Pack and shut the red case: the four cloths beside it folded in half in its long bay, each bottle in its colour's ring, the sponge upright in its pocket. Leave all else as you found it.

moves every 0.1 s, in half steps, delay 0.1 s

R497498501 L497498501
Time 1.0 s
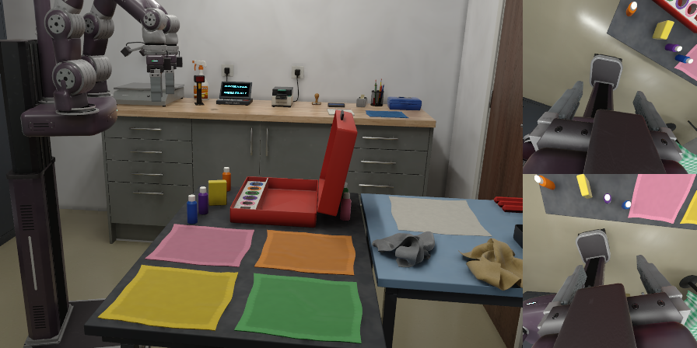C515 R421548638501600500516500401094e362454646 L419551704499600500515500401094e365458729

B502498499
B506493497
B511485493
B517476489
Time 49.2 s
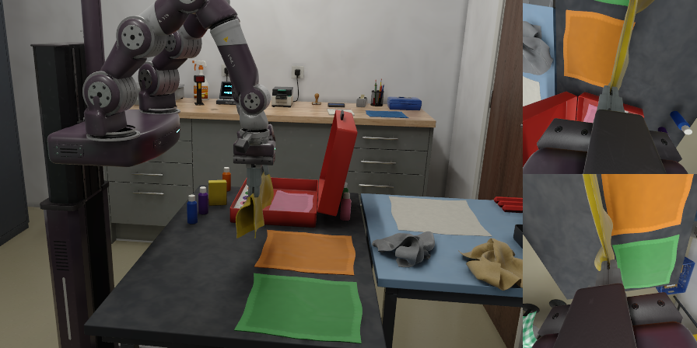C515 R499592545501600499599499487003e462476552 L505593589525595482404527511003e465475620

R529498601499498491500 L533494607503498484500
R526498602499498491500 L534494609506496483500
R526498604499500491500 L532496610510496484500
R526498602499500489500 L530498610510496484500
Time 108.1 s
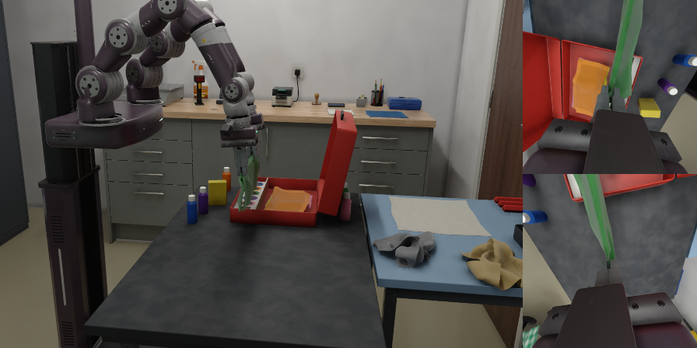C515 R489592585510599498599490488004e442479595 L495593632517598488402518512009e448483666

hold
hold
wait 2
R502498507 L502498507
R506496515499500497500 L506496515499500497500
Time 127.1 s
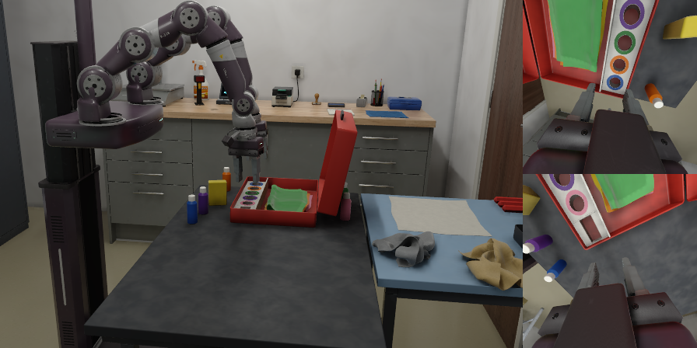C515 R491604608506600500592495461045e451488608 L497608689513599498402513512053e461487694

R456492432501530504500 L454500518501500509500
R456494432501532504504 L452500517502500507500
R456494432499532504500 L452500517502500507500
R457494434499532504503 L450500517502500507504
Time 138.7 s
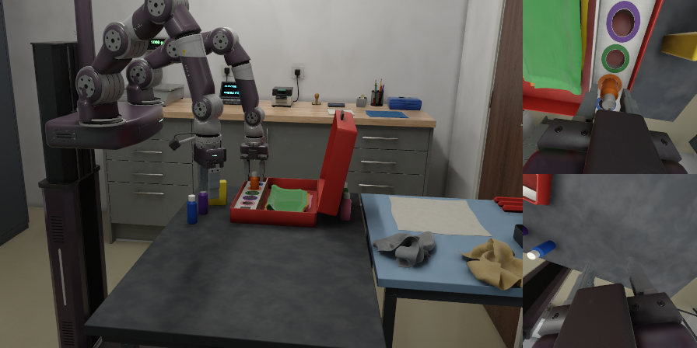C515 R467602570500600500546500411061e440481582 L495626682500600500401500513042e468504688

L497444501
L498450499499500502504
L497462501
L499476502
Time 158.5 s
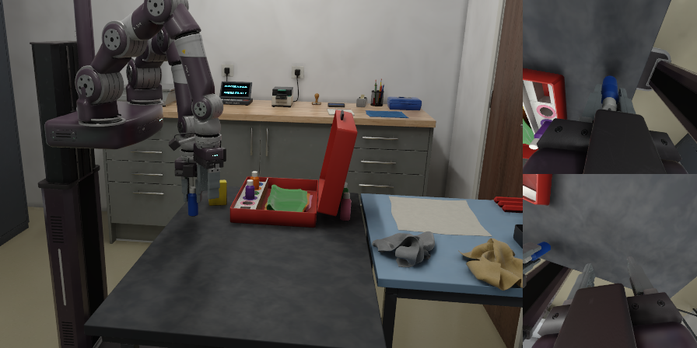C515 R467602570500600500546500411061e440481582 L448623618500600500401500513030e434500641

L513428517
L518438523
L521452531
L528464548
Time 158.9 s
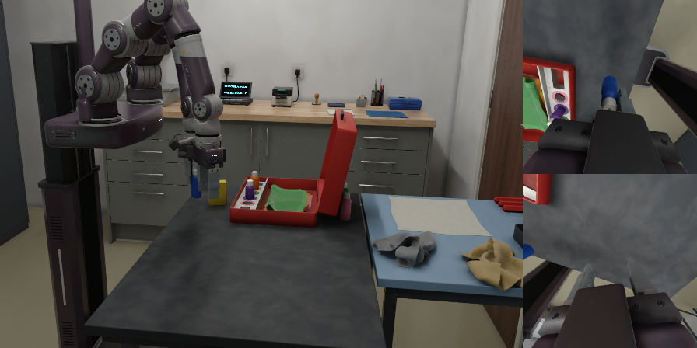C515 R467602570500600500546500411061e440481582 L452608622500600500401500513030e434488650

L535472565500500500500
L542478582
L546480594
L548486601
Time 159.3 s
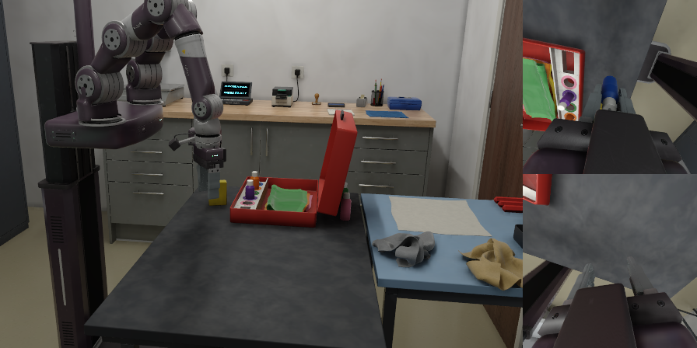C515 R467602570500600500546500411061e440481582 L458603633499600499401499513030e437483658

L547490603
L545494598
L545496591
L545500590
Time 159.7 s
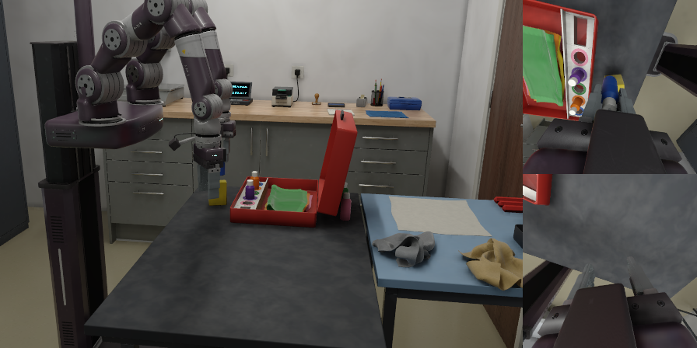C515 R467602570500600500546500411061e440481582 L470601655499600499401499513030e446480673

L546500588
L546500588503500499500
L546500588
L549502585
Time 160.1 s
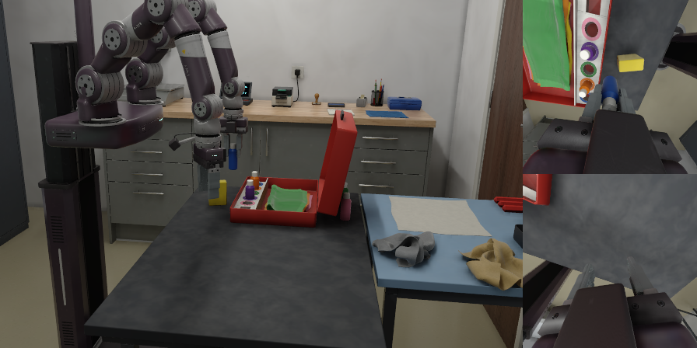C515 R467602570500600500546500411061e440481582 L479601673499600499401499513030e451480685

L552504581
L558512577
L558522573
L545536554
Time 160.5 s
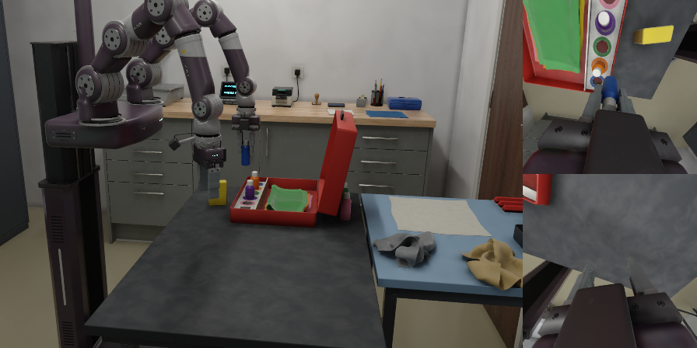C515 R467602570500600500546500411061e440481582 L491603689499600499401499513030e458485695

L528546535
L514554520
L509556511
L504552506
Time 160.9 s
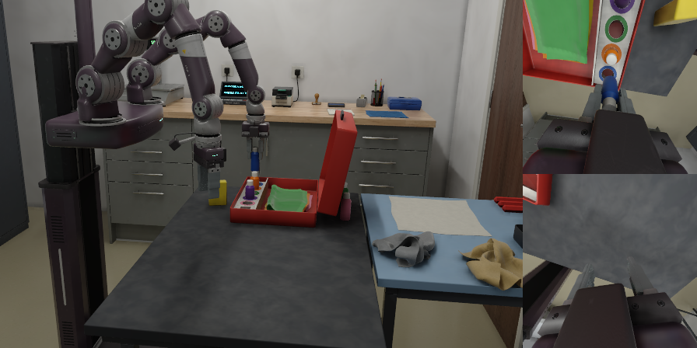C515 R467602570500600500546500411061e440481582 L496611695499600499401499513030e463492698

L503544503
L501530503
L499518502
L497508501
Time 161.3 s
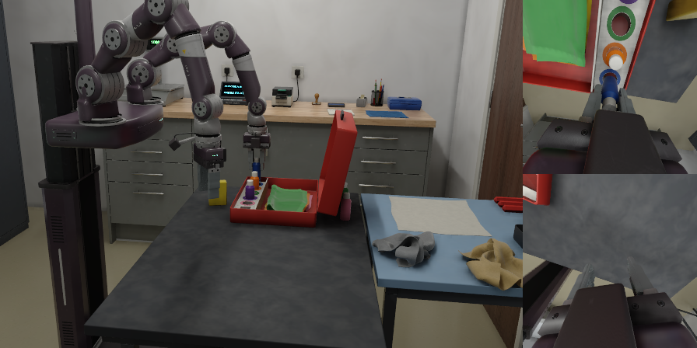C515 R467602570500600500546500411061e440481582 L497620696499600500401499513030e467500698

hold
hold
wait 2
L498498499
L499500497
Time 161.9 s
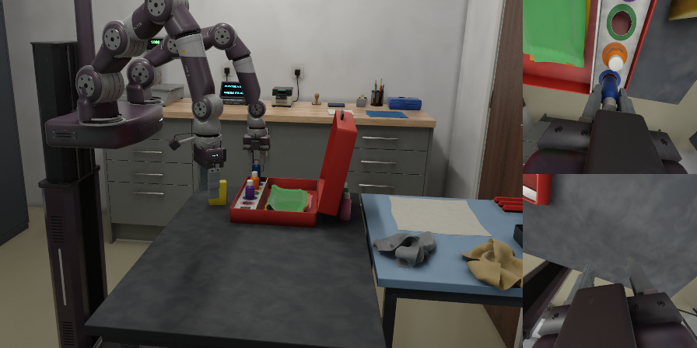C515 R467602570500600500546500411061e440481582 L497622696499600500401500513030e468501698

L499502497
L498504499
L498506499
L497508501
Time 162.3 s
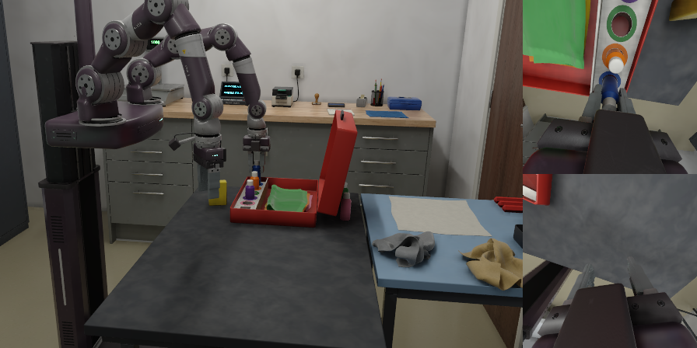C515 R467602570500600500546500411061e440481582 L497623695499600500401499513030e468502698

L497508501
L497510501
L498512499
L498514499
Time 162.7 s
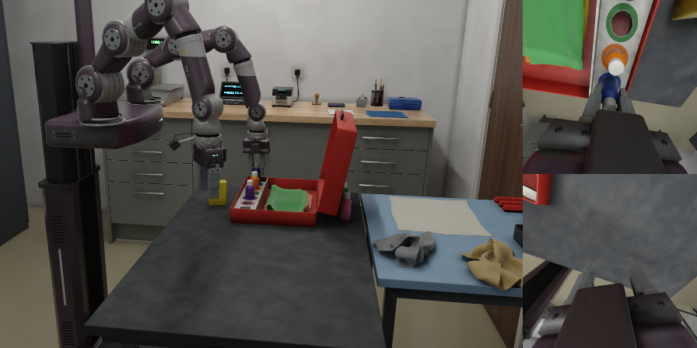C515 R467602570500600500546500411061e440481582 L497625695499600500401499513030e469504698

L500514500
L499514502
L497514501
L497510501
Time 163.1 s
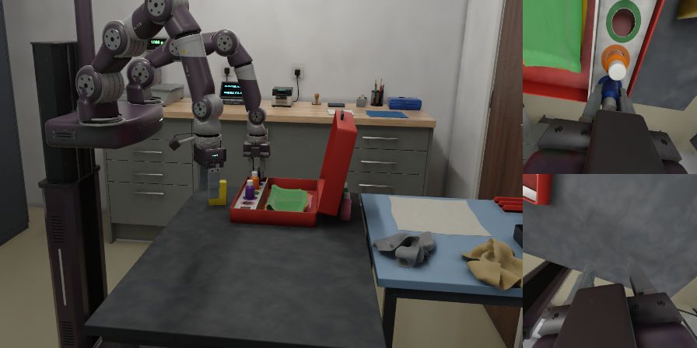C515 R467602570500600500546500411061e440481582 L497628695499600500401499513030e470506698

L497504501
hold
hold
L499502502500500500512
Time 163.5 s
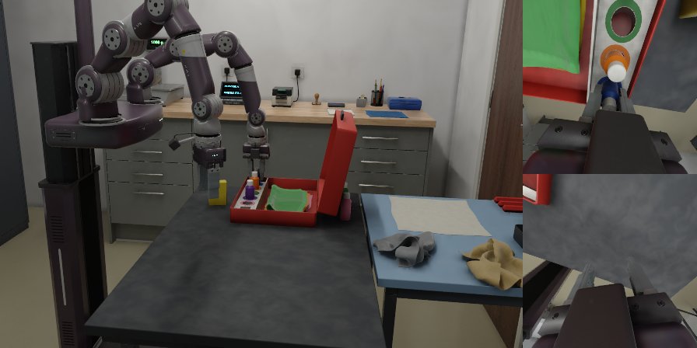C515 R467602570500600500546500411061e440481582 L497629695500600500401500513030e470507698

hold
hold
L498498499
L498492499
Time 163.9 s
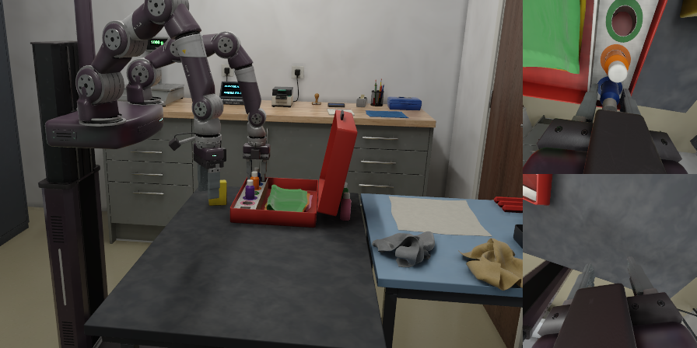C515 R467602570500600500546500411061e440481582 L497630696499600500401500513042e470508698

L497480501
L497466501
L497454501
L498448499
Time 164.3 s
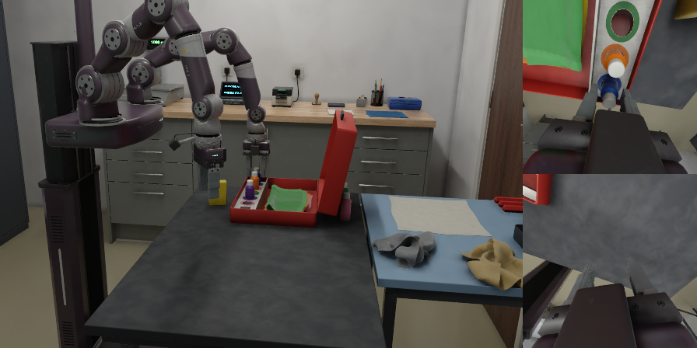C515 R467602570500600500546500411061e440481582 L497625695500600500401500513042e469505698

L497446501
L497450501500500500504
L497460501
L497476501
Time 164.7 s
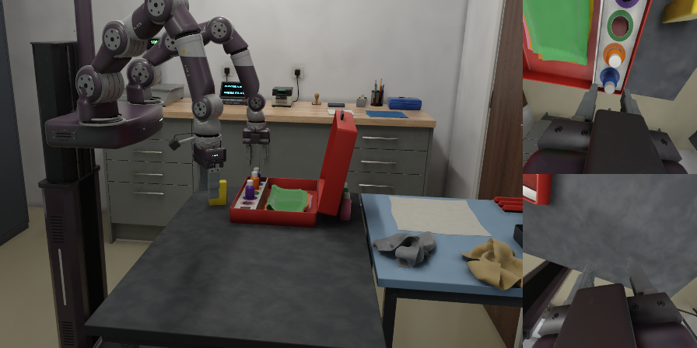C515 R467602570500600500546500411061e440481582 L497614695500600500401500513046e464494698

L497490501
hold
L500498500
hold
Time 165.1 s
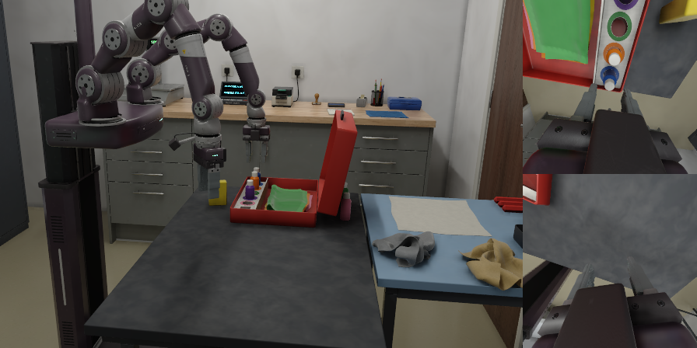C515 R467602570500600500546500411061e440481582 L497613696500600500401500513046e464494698

hold
hold
R497498508 L497496501
R497498514500502500500 L499494504501500498500
R497498527500504500500 L502490507
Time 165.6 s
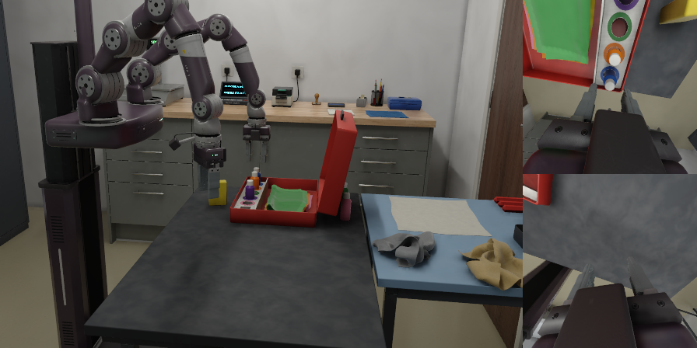C515 R466602571500600500546500411061e440481583 L497612695500600500401500513046e464493698

R497498539500504500500 L505486510501500496500
R496498554500506500500 L506478513499500496500
R494500566500508500500 L507474517499500496503
R492500578500510500500 L510470520500500494500
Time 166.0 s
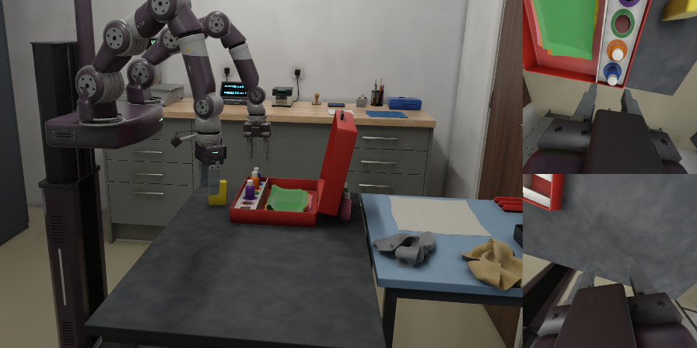C515 R466602579500600500543500410061e441480587 L498609698502600500401502513048e463491699

R494500587500510500500 L512468521501500492500
R495502589500510500500 L512468521501500492500
R495504589500510500500 L512466521501500492500
R496504592503510499500 L514466522501500492500
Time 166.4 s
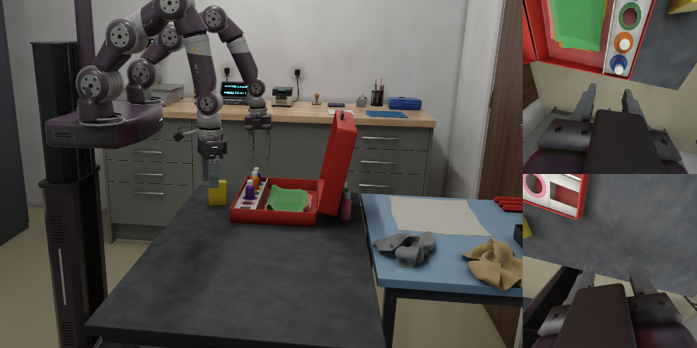C515 R465602597500600499536499407061e442479599 L501603702508600500401508513049e460487702

R496504592503510499500 L514466522501500492500
R497504590502510501500 L514468522501500490500
R497504590500508500500 L514468522501500490500
R497506590500508500500 L514468522501500490500
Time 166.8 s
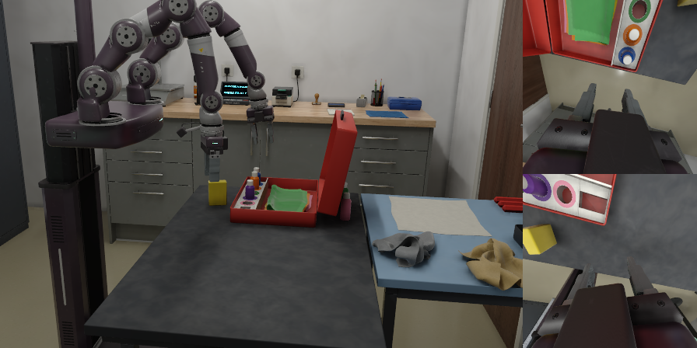C515 R465604616500600499529500404061e443480612 L504597706514599501402514513049e456482704

R497506590503510499500 L514468522501500490500
R497508590503510499500 L514470522501500490500
R499510590502508501500 L514468520504500489500
R499512589502508501500 L514468520504500489500
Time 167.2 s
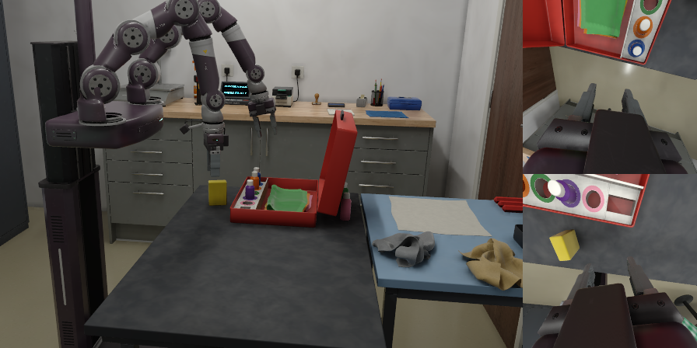C515 R464605635500600499523499403061e443482626 L508590711522598501403521513049e453479707

R500514587502508501500 L516470520502498488500
R500514580503506499500 L514472520502500488500
R501514572503506499500 L513474517503500491500
R499510559 L510478514503500492500
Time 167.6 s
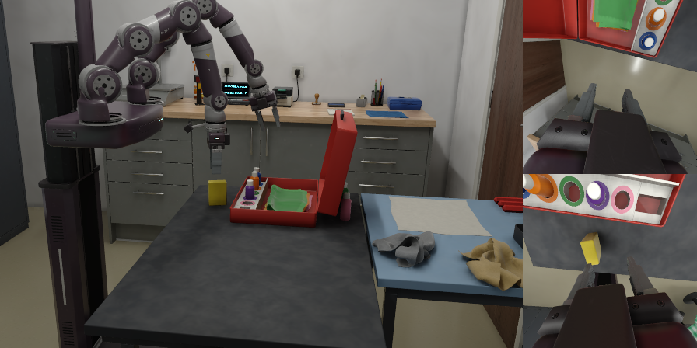C515 R465609654500600500517500402061e441487640 L512584716530595503405529514049e449475708

R500508544500504500500 L508484509503500492500
R500506530 L504488506502500494500
R500502517 L501492503
R499500508
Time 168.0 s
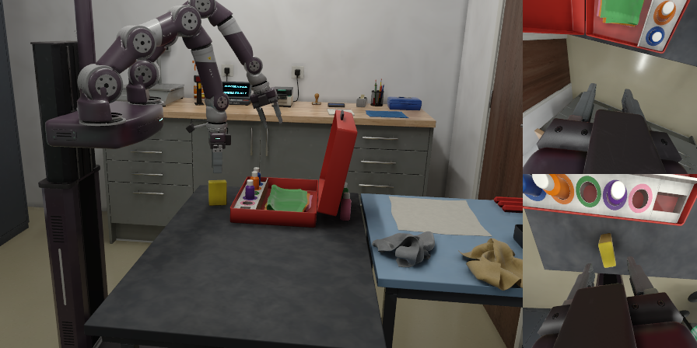C515 R465610661500600499516499401061e441490644 L513582718533594504406533514049e448475709

R497498501503500499500
hold
hold
hold
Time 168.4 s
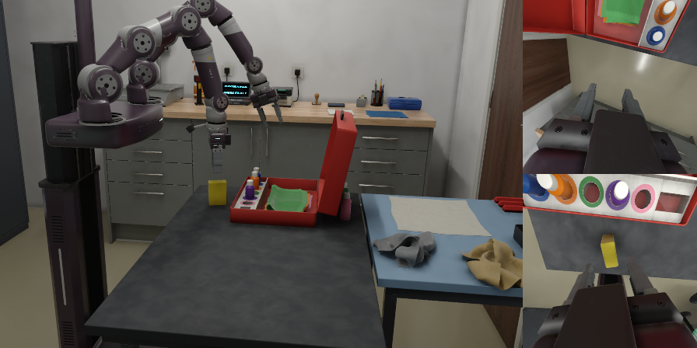C515 R465610661500600500516500401061e440490645 L513582718533594504406533514049e448475709

hold
R499500497
L497496497
hold
R497498497
hold
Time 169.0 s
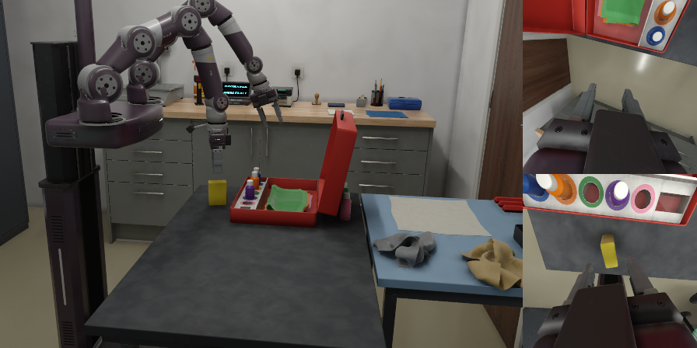C515 R465610661500600500516500401061e441490645 L513582717534594504406533514049e448474709

hold
R499504497500500500497
R501510498
R500520500500502500497
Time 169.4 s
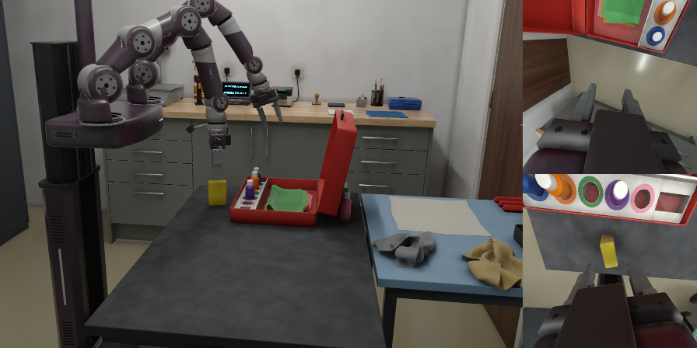C515 R465611661500600500516500401058e441490645 L513582717533594504406533514049e448474709

R500528500
R500534500500500500497
R501534498
R497534497
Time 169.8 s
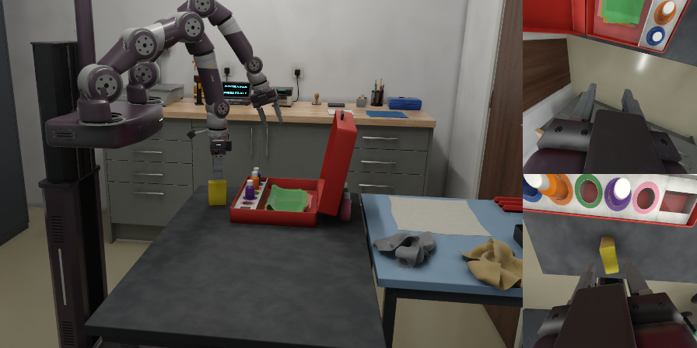C515 R465617661500600500515500401052e444496647 L513582718533594504406533514049e448474709

R497532497
R498530499
R498528499
R498520499
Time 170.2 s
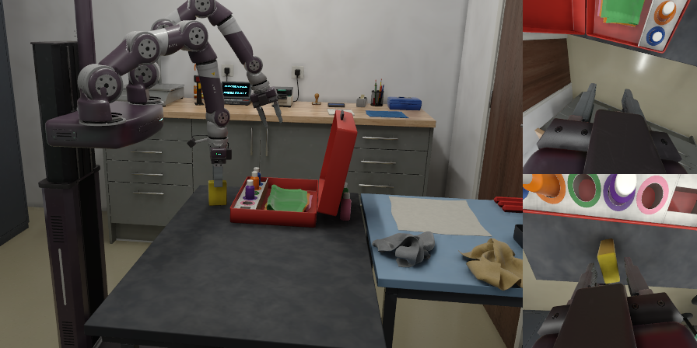C515 R465624661500600500515500401052e446501648 L513582717533594504406533514049e448474709

R497512497
R499504497
hold
hold
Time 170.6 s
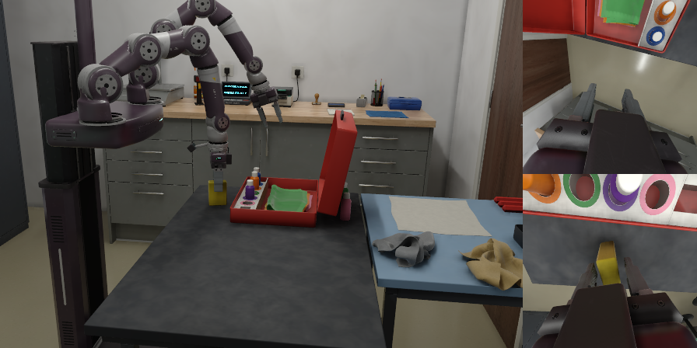C515 R465627661500600500515500401052e446504648 L513582718533594504406533514049e448474709

R498498499500502500497
hold
hold
R496498499500498500497
hold
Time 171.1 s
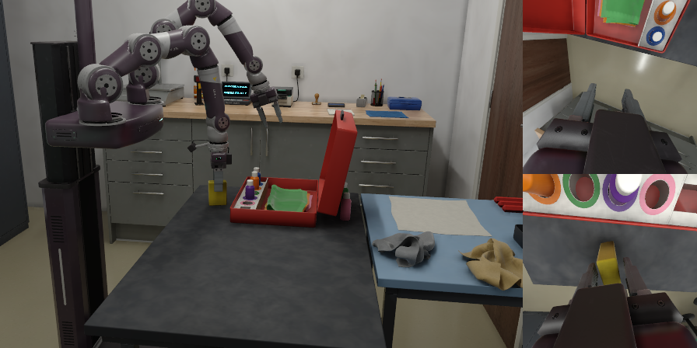C515 R465627661500600500514500401049e446504648 L513582718533594504406533514049e448474709

R499498497500500500497
R499500497
R498500499500500500497
hold
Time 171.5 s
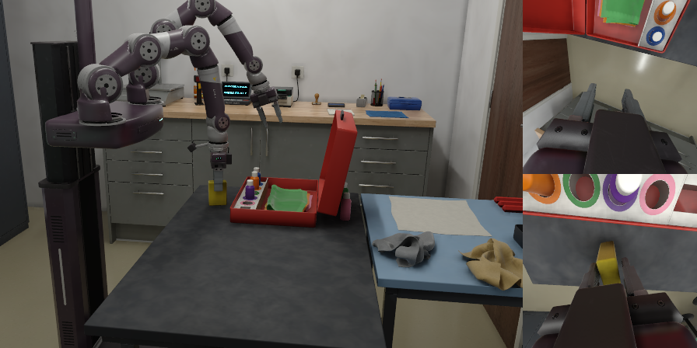C515 R465627661500600500515500401043e447504648 L513582717533594504406533514049e448474709

R498498499501500498497
hold
R499498497500500500497
R499498497
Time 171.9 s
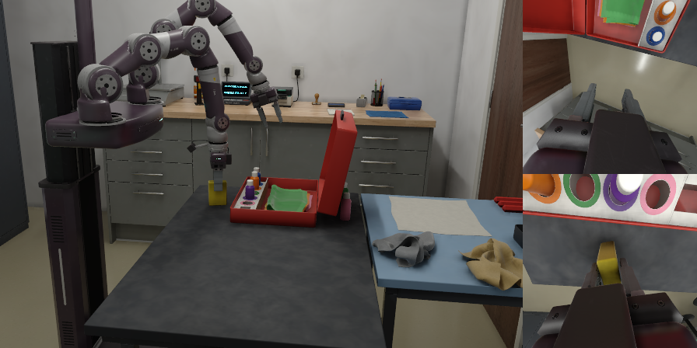C515 R465627661500600500515500401037e446504649 L513582718533594504406533514049e448474709

R499498497500500500497
hold
R496498499500500500497
hold
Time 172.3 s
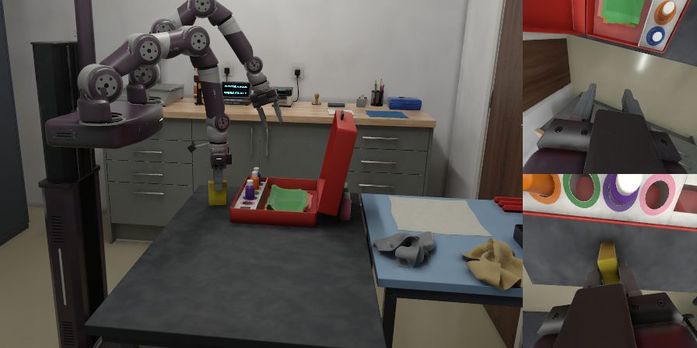C515 R465627661500600500515500401032e446504648 L513582717533594504406533514049e448474709

R498498499500500500497
hold
hold
R499498497500500500497
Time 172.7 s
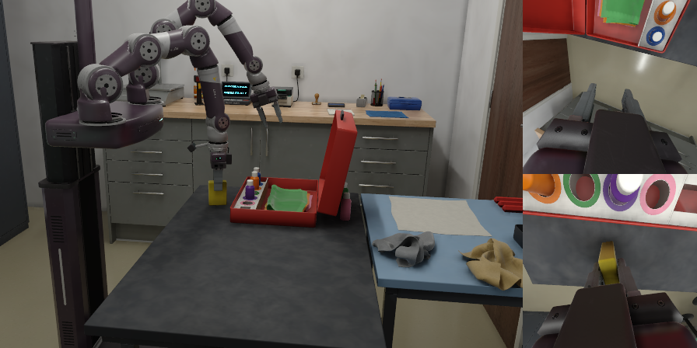C515 R465627661500600500515500401030e446504649 L513582717533594504406533514049e448474709

hold
hold
hold
R496500499503500499497
hold
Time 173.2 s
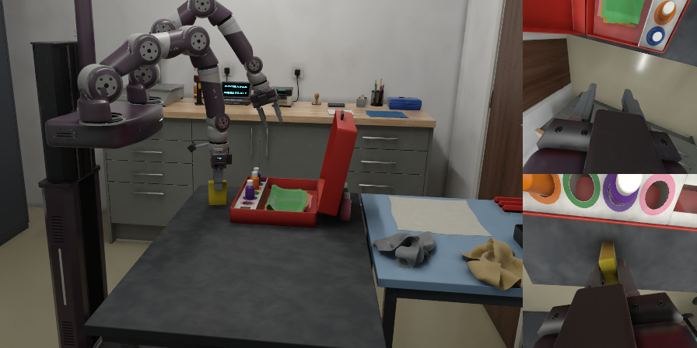C515 R465627661500600500515500401028e446504648 L513582718533594504406533514049e448474709

R498498499500500500500
hold
hold
R499496497
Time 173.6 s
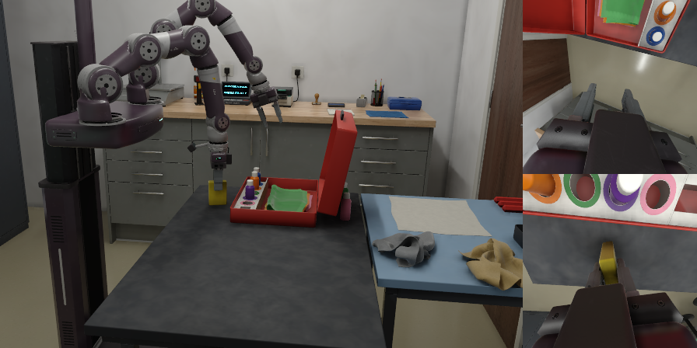C515 R465627661500600500515500401028e446504648 L513582718533594504406533514049e448474709

R497492497
R497484497500498500500
R497478497500496500500
R499470496500494500500
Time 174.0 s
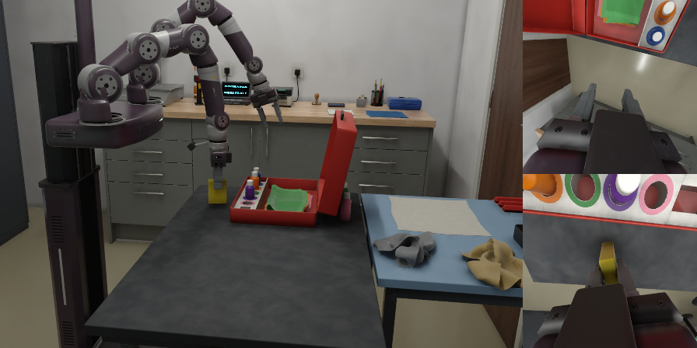C515 R465625661500600500516500401028e446503648 L513582717533594504406533514049e448474709

R499466491500494500500
R500462487501490498500
R498462482500484500500
R498464474500474500500
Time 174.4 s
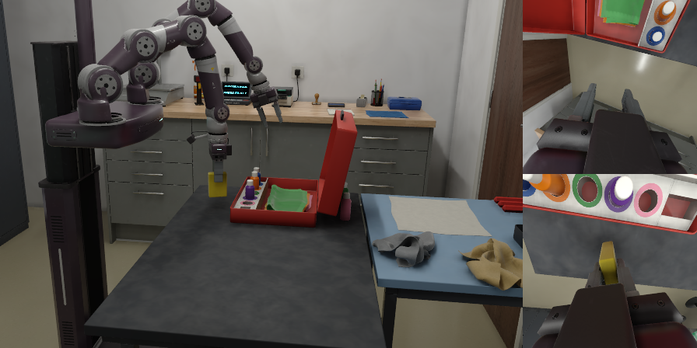C515 R465618659500600500522500402028e444497646 L513582718533594504406533514049e448474709

R502464463500466500500
R508466452500462500500
R510470446500460500500
R511478443500460500500
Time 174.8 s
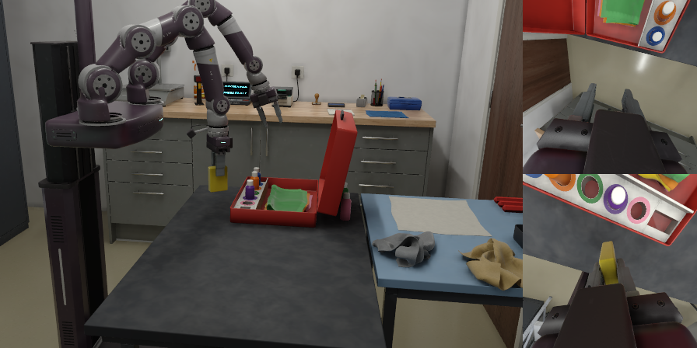C515 R467611651500600500545500411028e443490640 L513582717533594504406533514049e448474709

R514482446500460500500
R517488451500460500500
R521494458500460500500
R528498461498460499500
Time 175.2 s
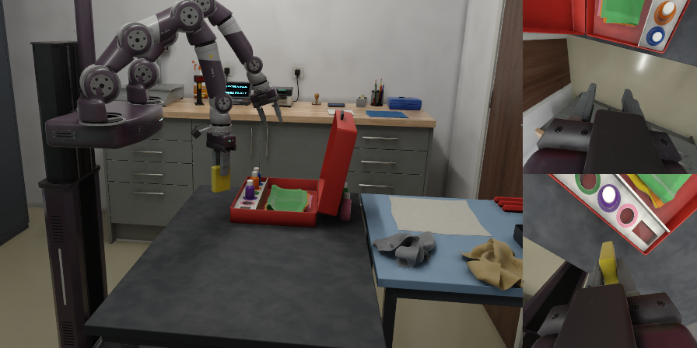C515 R470608641500600501569501427028e444486631 L513582717533594504406533514049e448474709

R534500463498460499500
R538502464500460500500
R540500465500460500500
R540500469500460500500
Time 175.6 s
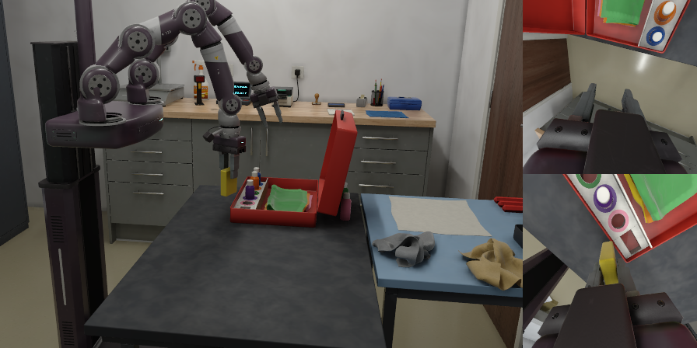C515 R479608632500600500589501453028e449489624 L513582717534594504406533514049e448474709

R536502474501460498500
R530504481501464498500
R524506485499472497500
R518514489498480499500
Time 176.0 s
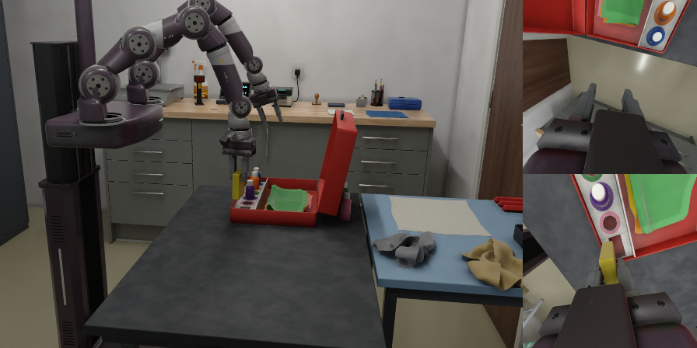C515 R485609628500600501597500475028e451491621 L513582717534594504406533514049e448474709

R515520493500488500500
R510524495500492500500
R508524496501494498500
R503522497501494498500
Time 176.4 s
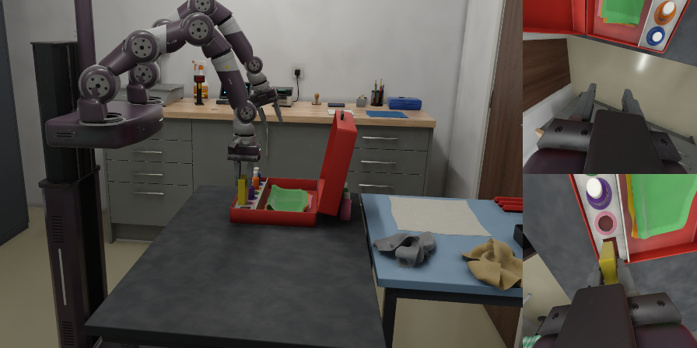C515 R489614627499600500599501484028e454495621 L513582717533594504406533514049e448474709

R501516496
R499512497500498500500
R501506498
hold
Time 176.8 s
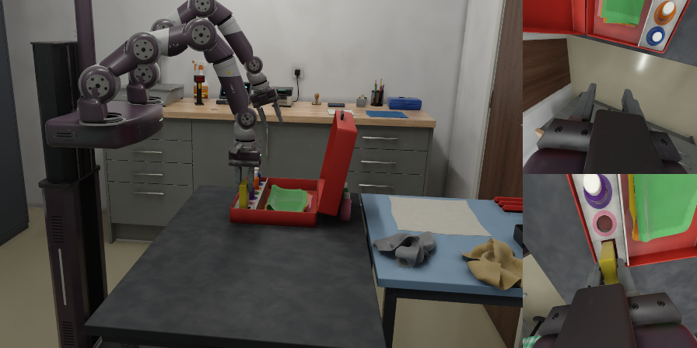C515 R489617627500600500599500487028e456499620 L513582717534594504406533514049e448474709

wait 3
R497500501
R497502501
R498504499
R498506499
